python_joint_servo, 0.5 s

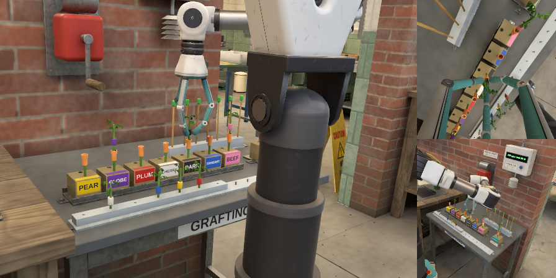R joints 63 35 -78 95 -112 89 52, 479 -77 133, 0 0 -100, -99 -12 0, 15, tips 0 -13 198, 12 7 199, -12 7 199. Torso joints 463. Camera -446 414 401, 83 -49 -27, -50 -86 5
arm.servo_j([1.104, 0.604, -1.355, 1.663, -1.961, 1.547, 0.904])
arm.gripper.move(0.015)
arm.move_thumb(0.000, -0.013, 0.198)
arm.move_index(0.012, 0.007, 0.199)
arm.move_middle(-0.012, 0.007, 0.199)
torso.move(0.463)

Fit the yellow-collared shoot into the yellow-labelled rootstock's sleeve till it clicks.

arm.servo_j([1.091, 0.539, -1.372, 1.739, -1.989, 1.582, 1.039])
arm.gripper.move(0.027)
arm.move_thumb(0.000, -0.019, 0.199)
arm.move_index(0.018, 0.010, 0.200)
arm.move_middle(-0.017, 0.010, 0.199)
